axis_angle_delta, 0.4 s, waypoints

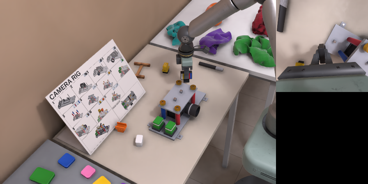R 516 -98 77, 0 0 -100, -52 85 0, 16. Base. Camera -24 941 1063, 47 -57 -68, -83 -55 -10

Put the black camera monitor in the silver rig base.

position: -3.2 2.6 0.6; rotation: 0.00 0.00 1.00 41.2; gripper: 0.9
